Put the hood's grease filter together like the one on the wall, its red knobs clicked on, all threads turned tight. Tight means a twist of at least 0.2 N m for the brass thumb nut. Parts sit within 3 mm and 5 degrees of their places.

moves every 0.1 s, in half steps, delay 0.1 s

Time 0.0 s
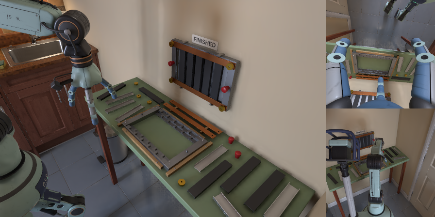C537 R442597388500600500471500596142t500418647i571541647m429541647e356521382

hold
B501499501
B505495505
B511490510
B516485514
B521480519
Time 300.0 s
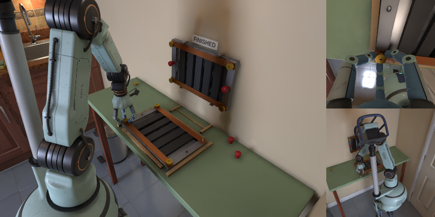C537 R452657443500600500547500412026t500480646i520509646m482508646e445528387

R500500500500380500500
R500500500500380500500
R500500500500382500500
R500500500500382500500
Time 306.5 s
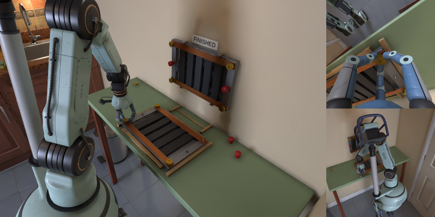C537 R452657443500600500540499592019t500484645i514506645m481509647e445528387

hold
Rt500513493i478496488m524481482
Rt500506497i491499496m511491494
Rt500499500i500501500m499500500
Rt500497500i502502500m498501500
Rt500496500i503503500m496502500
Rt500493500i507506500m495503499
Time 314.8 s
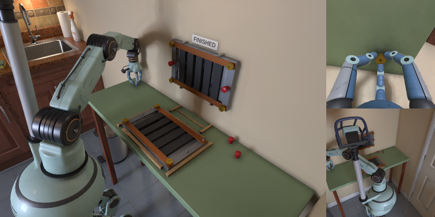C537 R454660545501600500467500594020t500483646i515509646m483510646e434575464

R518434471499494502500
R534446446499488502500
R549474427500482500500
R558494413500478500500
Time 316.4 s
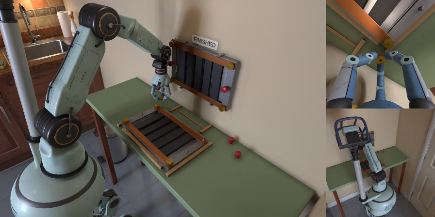C537 R498650477500600501421500562020t500483646i515509646m483510646e449540424

R559500412498480499500
R558500409498480499500
R557500411500478500500
R559500412500478500500
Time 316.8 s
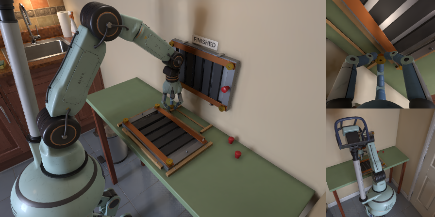C537 R513650455500600501412500547020t500483646i515509646m483510646e453538414

R560500410498478499500
R558500409498478499500
R558500409498478499500
R560500410498478499500
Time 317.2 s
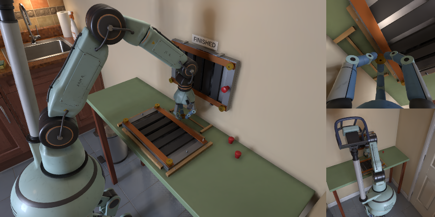C537 R525650435500600500405500531020t500483646i515509646m483510646e459539408

R559500412498478499500
R554500416498480499500
R551500421498482499500
R539506442500486500500
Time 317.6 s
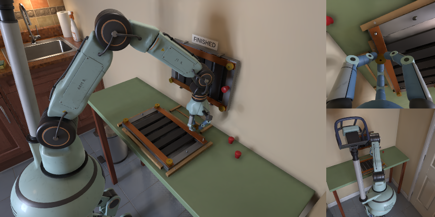C537 R537650416500600500401500517020t500483646i515509646m483510646e465542402

R522514466500492500500i486494493m513492493
R509514487
hold
Rt500506498i491496496m509494496
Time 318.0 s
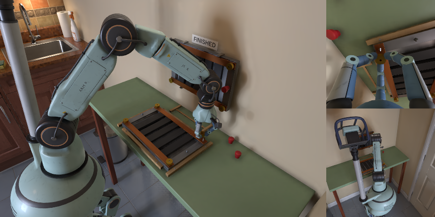C537 R541652412500600500401500513020t500483646i515509646m483509646e468544400

hold
Rm510494495
Rm511495495
hold
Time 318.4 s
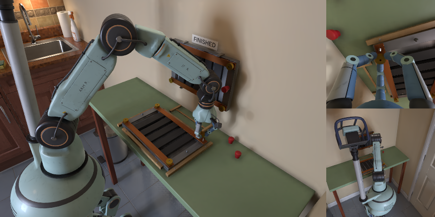C537 R540652412500600500401500513021t500482646i515509646m482509646e468543400

hold
R506504490
R512508481
R510512485
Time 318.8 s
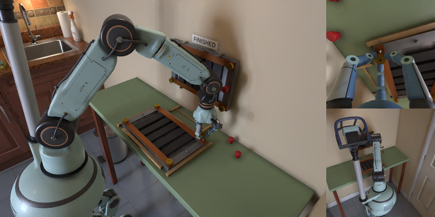C537 R542653410500600500401500513021t500482646i515509646m483509646e469544399

R506514494
R503514499
R500514500
Ri492495496
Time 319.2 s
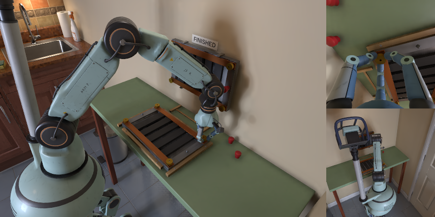C537 R542656409500600500401500513021t500482646i515509647m483510646e471546399

hold
Rt500508497i490493495m512493494
Rt500507497i490494495m511494495
R500502500500506500500t500509496i487492494m514492493
R500502500500546500500t500512495i485491492m516491491
R500502500500588500500t500512494i484491491
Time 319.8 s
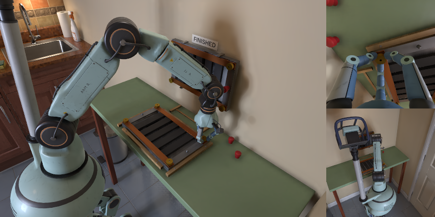C537 R542656409500600500401500515020t500483646i515509647m483510646e471546399

R502502501500606500500i484492491m516490491
R502502501500610500500
R502502501500612500500
R502502501500610500500
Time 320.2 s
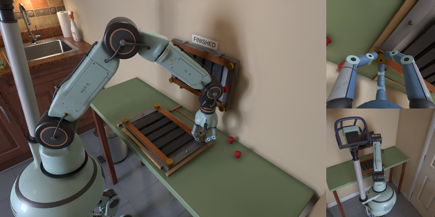C537 R542656409500600500445500583020t500483646i516508647m484511646e471546399

R502500501500612500500i482493491m515488491
R503500499500612500500
R503502499500610500500
R503502499500610500500
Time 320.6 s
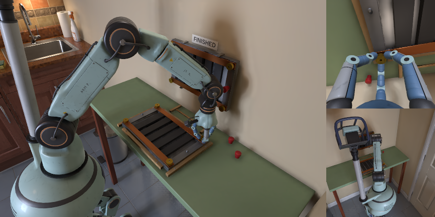C537 R542656409500600500526500597020t500483646i516508647m484510646e471546400

R503500499501610498500
R504500498501610498500
R504502498500612500500i481494491m514489492
R504500498500612500500
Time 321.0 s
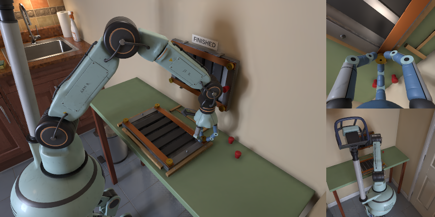C537 R542656409500600500588500547020t500483646i516508647m484510646e470545400

R504500498500612500500
R504502498500612500500
R502500497500610500500
R502500497500612500500i482496491
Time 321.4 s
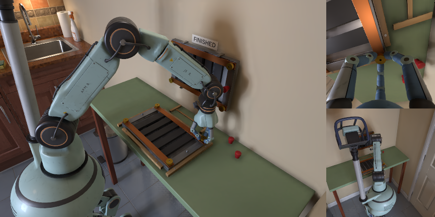C537 R542656410500600500593500464020t500482646i516508646m484509646e471546400

R502500497500610500500
R500500496500604500500
R500500496500562500500
R500500496500522500500
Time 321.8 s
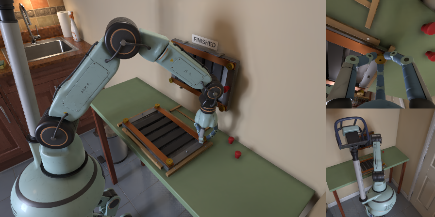C537 R542656409500600500548500412020t500482646i515508646m483509646e471546400

hold
hold
R498500499498498499500t500506497i491497496m508495496
R498500499498488499500t500501500i499500500m501500500
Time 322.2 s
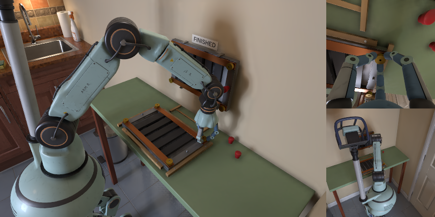C537 R542656409500600500539500408020t500482646i515508646m483508646e471546399

R498500499500450500500t500498500i502501500m498501500
R500500500500410500500t500497500i503502500m497502500
R500502500500392500500
R500500500500390500500
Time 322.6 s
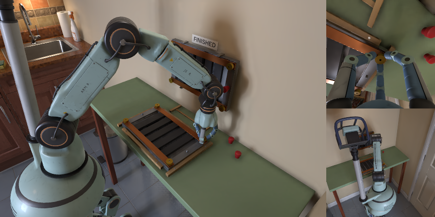C537 R542656409500600500576500435026t500479647i517510646m481510646e471546400

R500500500500390500500i502501500
R500500500500390500500t500499500m501500500
R500500500498390499500m501501500
R500500500498386499500
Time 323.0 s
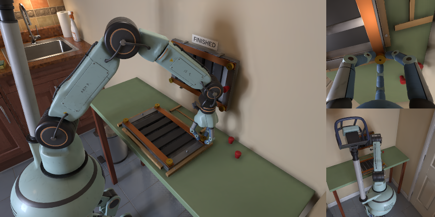C537 R542657409500600500599500513028t500478646i519511646m480511646e470545400

R500500500500390500500
R500500500500390500500
R500500500500390500500
R500500500500392500500
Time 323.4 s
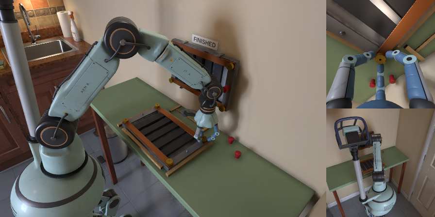C537 R542657409501600500564499577029t500478646i519511646m481511646e470545400

R500500500498390499500
R500500500498390499500
R500500500499390502500
R500500500499390502500
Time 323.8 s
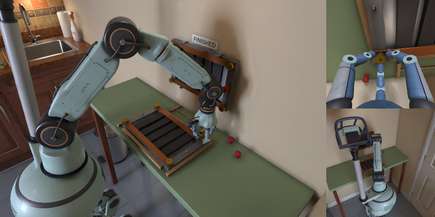C537 R542656410501600500487500599029t500478646i519511646m481511646e470545400

R500500500500388500500
R500500500501390498500
R500500500498390499500
R500500500498398499500
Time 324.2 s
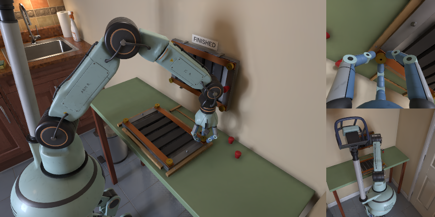C537 R542657409500600500412500548029t500478646i519511646m481511646e471546400

R500500500500436500500
hold
hold
hold
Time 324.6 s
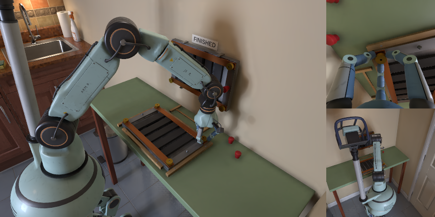C537 R542657409500600500401500510029t500478646i519511646m481511646e471546400

Rt500504500i496498500m503498500
hold
R500500500500502500500t500504500i496498500m503498500
R500500500500510500500t500499500i500500499m503498500
R500500500500548500500t500502499i497498498m502499499
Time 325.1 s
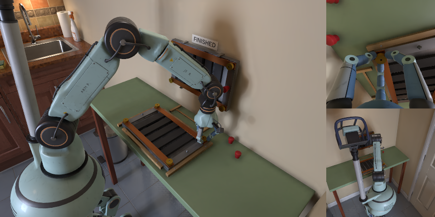C537 R542656409500600500401500511024t500480647i517510647m483510646e471546400

R500500500500588500500t500507497i490495495m508495496
R500500500500608500500t500512495i484492493m513492493
R500500500500610500500t500513494i482491491m515490491
R501500503500612500500
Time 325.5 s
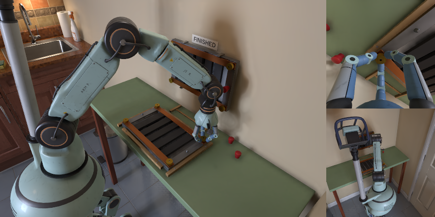C537 R542657409500600500428500570021t500482646i517508646m484510646e471546400

R501498503501612498500t500511495
R502498501501610498500i483493492m514491492
R502498501502610501500
R502498501502610501500
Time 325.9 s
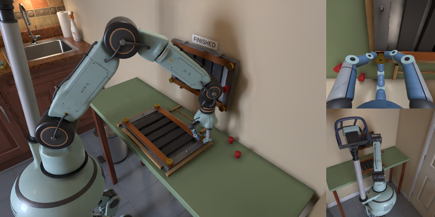C537 R542657409501600500504500600020t500482646i517507646m485510646e470546400

R502498501500612500500
R502498501500612500500
R502498501501614498500i483494491
R502498501501610498500
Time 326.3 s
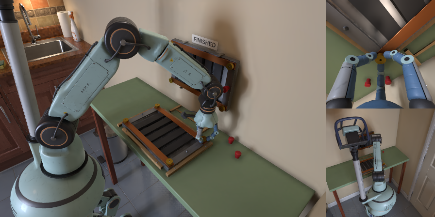C537 R542657409500600500570500572020t500482646i517507646m485510646e471546400

R502498501500610500500
R502498501500612500500
R502498501500610500500
R501498498501610498500
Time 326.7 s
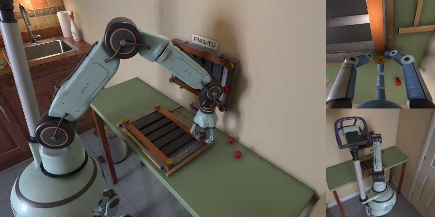C537 R542657410500600500600500496020t500482646i516507646m484509646e471546400

R501498498501608498500
R500498500500612500500
R500498500500604500500
R500498500500564500500
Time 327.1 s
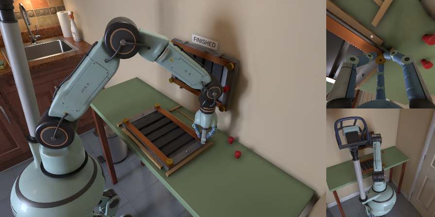C537 R542657409500600500564500423020t500482646i516508646m484509646e471546400

R500498500500522500500
Rt500510496i486496494m512492494
Rt500508497i488497495m510494495
hold
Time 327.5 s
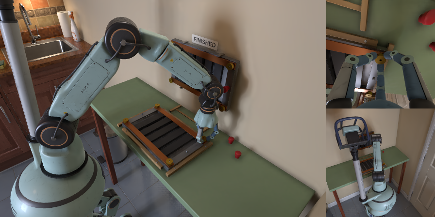C537 R542657409500600500539500408020t500482646i516508646m484509646e471546400

hold
Rt500504498i494498497m506497497
R500500500500490500500t500500499i500499500m501500500
R500500500500450500500t500498500i502501500m498501500
R500500500500410500500t500497500i503501500m497502500
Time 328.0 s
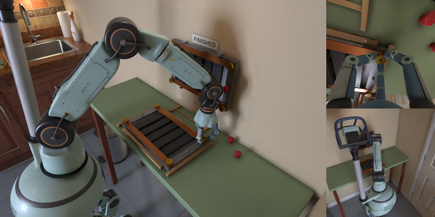C537 R542657410500600500547500412023t500481646i516509646m482510646e471546400

R500500500500394500500
R500500500500388500500m499501500
R500500500500390500500t500499500i501501500
R500500500500388500500i501501500
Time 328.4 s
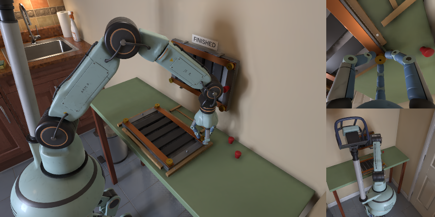C537 R542657410500600500596500472028t500479646i519510646m480511646e471546400

R500500500500388500500t500499500
R500500500500390500500
R500500500500392500500i500501500
R500500500498390499500
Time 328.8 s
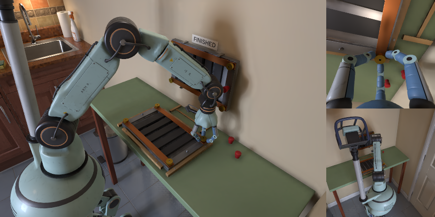C537 R542657410500600500585499552029t500478646i520511646m480511646e471546400

R501500498498388499500
R500500500500390500500
R500500500500390500500
R500500500500388500500
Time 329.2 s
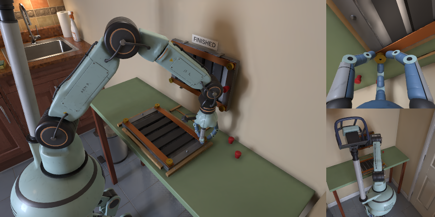C537 R542657410501600500518499598029t500478646i519511646m480511646e471546400

R500500500498388499500
R500500500498390499500
R500500500500390500500
R500500500500390500500
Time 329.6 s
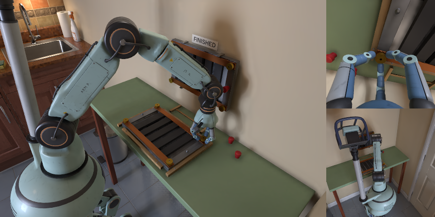C537 R542657410501600500438500579029t500478646i519511646m480511646e471546400

R500500500498390499500
R500500500498398499500
R500500500500436500500
R500500500500476500500
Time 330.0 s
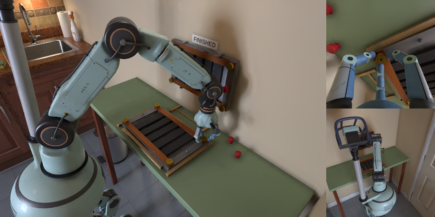C537 R542657410501600500401501514029t500478646i519511646m480511646e471546400

hold
hold
R500500500500502500500t500504500i496498500m504498500
hold
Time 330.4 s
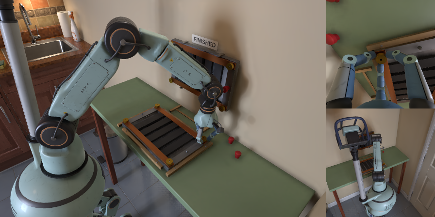C537 R542657410501600500400501510029t500478646i519511646m480511646e470546400

R500500500500502500500t500504500i496498500m504498500
R500500500500510500500i501500500m504498500
R500500500500548500500t500502499i497498498m503498498
R500500500500590500500t500507497i490494495m509495495
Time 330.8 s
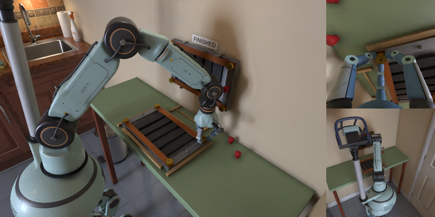C537 R542657409501600500401501513024t500481647i518510647m483510647e470546400

R500500500500608500500t500511495i484492492m513491492
R500500500502612501500t500512494i482492491m515490491
R500500500502612501500m514490492
R500500500500610500500
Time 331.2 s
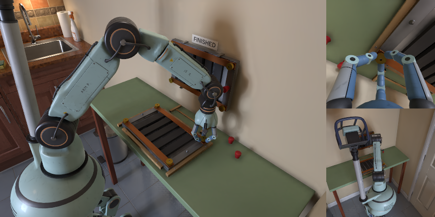C537 R542657409500600500444500583020t500482646i517508646m485510646e471546400

R499498502500610500500i483494492
R501498503500610500500m514490492
R502500501500612500500
R502498501500612500500
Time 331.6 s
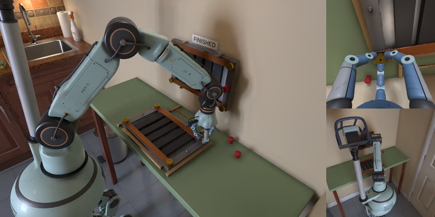C537 R542657409500600500514500599020t500482646i517508646m485509646e471546400

R502498501500614500500
R502500501501610498500
R502498501501612498500
R502498501500612500500i483496492
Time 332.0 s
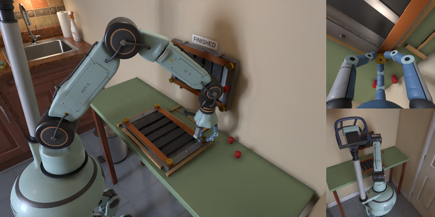C537 R542657409500600500583500556020t500482646i516508646m485509646e471546400

R502500501502612501500
R502498501501612498500
R500498500501612498500
R500498500500612500500
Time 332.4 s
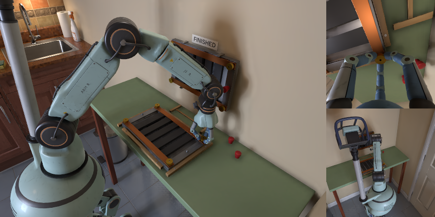C537 R542657410501600500594499466020t500482646i515509646m484508646e470546400

R503498499500612500500
R500498500500602500500
R500498500501566498500
R500498500500522500500
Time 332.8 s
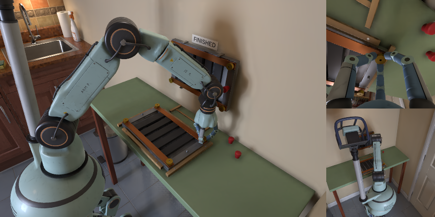C537 R542657410500600500543500410020t500482646i515509646m484508646e471546400

R500498500500504500500t500508497i490497496m511494495
hold
Rt500506498i492497497m509495496
R500500500500498500500t500502499i497499499m503498499
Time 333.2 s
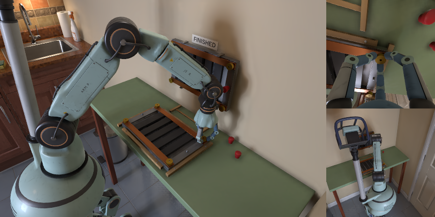C537 R542657410500600500539500408021t500482646i516510646m483509646e471546400

R500500500500488500500t500499500i501500500m499500500
R500500500500450500500t500497500i502501500m498501500
R500500500500410500500i502501499
R501500498500394500500
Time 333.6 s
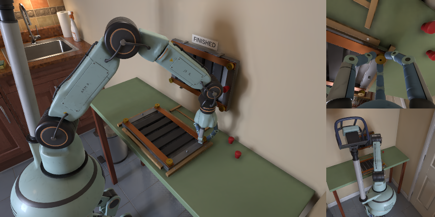C537 R542657410500600500569500428026t500479646i517510646m481509647e470546400

R501500498500388500500t500500499
R500502500500388500500m500501499
R500502500500388500500t500500499i501500501m499501500
R500500500500388500500t500500501
